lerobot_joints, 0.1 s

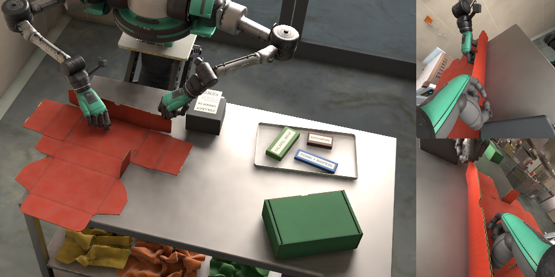R joints 93 49 -89 112 76 -50 12, 494 -47 3, 1 1 -100, 58 81 1, 35, tips 16 12 109, 15 81 110, 6 44 75, -10 40 66, -21 39 59. L joints 86 78 -75 122 107 -60 -33, 429 196 49, 1 1 -100, -33 95 0, 1, tips 18 -36 106, 19 -58 108, 6 -44 74, -10 -40 66, -22 -39 59. Torso joints 200. Base. Camera 1796 602 1474, -67 -14 -73, -25 97 5
{"right_j1.pos": 92.6, "right_j2.pos": 49.1, "right_j3.pos": -89.5, "right_j4.pos": 112.4, "right_j5.pos": 76.3, "right_j6.pos": -50.0, "right_j7.pos": 11.7, "right_grip.pos": 36, "right_thumb_x.pos": 15.6, "right_thumb_y.pos": 12.4, "right_thumb_z.pos": 109.4, "right_index_x.pos": 15.2, "right_index_y.pos": 80.6, "right_index_z.pos": 110.0, "right_middle_x.pos": 6.1, "right_middle_y.pos": 43.6, "right_middle_z.pos": 74.7, "right_ring_x.pos": -10.2, "right_ring_y.pos": 40.0, "right_ring_z.pos": 65.8, "right_little_x.pos": -21.5, "right_little_y.pos": 39.4, "right_little_z.pos": 59.4, "left_j1.pos": 86.2, "left_j2.pos": 78.0, "left_j3.pos": -75.0, "left_j4.pos": 121.5, "left_j5.pos": 106.5, "left_j6.pos": -60.3, "left_j7.pos": -32.5, "left_grip.pos": 1, "left_thumb_x.pos": 17.7, "left_thumb_y.pos": -35.5, "left_thumb_z.pos": 106.4, "left_index_x.pos": 18.5, "left_index_y.pos": -58.5, "left_index_z.pos": 107.6, "left_middle_x.pos": 6.3, "left_middle_y.pos": -43.6, "left_middle_z.pos": 74.5, "left_ring_x.pos": -9.8, "left_ring_y.pos": -40.3, "left_ring_z.pos": 66.1, "left_little_x.pos": -21.6, "left_little_y.pos": -38.6, "left_little_z.pos": 59.3, "t1.pos": 200.3, "forward.pos": 0.0, "left.pos": 0.0, "turn_left.pos": 0.0}

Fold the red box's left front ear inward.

{"right_j1.pos": 91.5, "right_j2.pos": 48.4, "right_j3.pos": -90.3, "right_j4.pos": 111.4, "right_j5.pos": 75.2, "right_j6.pos": -49.1, "right_j7.pos": 11.8, "right_grip.pos": 36, "right_thumb_x.pos": 16.6, "right_thumb_y.pos": 13.3, "right_thumb_z.pos": 109.4, "right_index_x.pos": 15.1, "right_index_y.pos": 80.6, "right_index_z.pos": 110.1, "right_middle_x.pos": 6.1, "right_middle_y.pos": 43.6, "right_middle_z.pos": 74.8, "right_ring_x.pos": -10.3, "right_ring_y.pos": 40.0, "right_ring_z.pos": 65.8, "right_little_x.pos": -21.2, "right_little_y.pos": 39.5, "right_little_z.pos": 59.3, "left_j1.pos": 89.9, "left_j2.pos": 73.6, "left_j3.pos": -78.9, "left_j4.pos": 115.2, "left_j5.pos": 107.3, "left_j6.pos": -60.6, "left_j7.pos": -34.5, "left_grip.pos": 1, "left_thumb_x.pos": 17.5, "left_thumb_y.pos": -35.0, "left_thumb_z.pos": 105.8, "left_index_x.pos": 18.0, "left_index_y.pos": -59.0, "left_index_z.pos": 108.3, "left_middle_x.pos": 6.2, "left_middle_y.pos": -43.6, "left_middle_z.pos": 74.6, "left_ring_x.pos": -9.3, "left_ring_y.pos": -40.4, "left_ring_z.pos": 65.8, "left_little_x.pos": -21.5, "left_little_y.pos": -38.5, "left_little_z.pos": 59.3, "t1.pos": 200.4, "forward.pos": 0.1, "left.pos": 0.1, "turn_left.pos": 0.0}
